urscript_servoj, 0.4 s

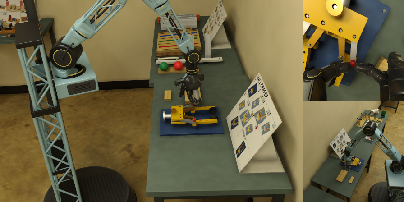R joints 24 43 7 110 -11 27 -98, 648 -198 73, 0 0 -100, 2 100 0, 7, tips 0 -18 159, 30 102 174, 0 13 161, -30 95 176. Torso joints 618. Camera -23 -1739 1113, 24 82 -52, 95 -32 -7
servoj([0.4262, 0.7584, 0.1291, 1.9207, -0.1992, 0.4704, -1.7072])
rq_move(243)
set_thumb([0.000, -0.018, 0.159])
set_index([0.030, 0.102, 0.174])
set_middle([0.000, 0.013, 0.161])
set_ring([-0.030, 0.095, 0.176])
set_torso([0.618])

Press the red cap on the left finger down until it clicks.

servoj([0.4262, 0.7613, 0.1290, 1.9192, -0.1999, 0.4688, -1.7068])
rq_move(241)
set_thumb([0.000, -0.019, 0.160])
set_index([0.030, 0.103, 0.174])
set_middle([0.000, 0.014, 0.161])
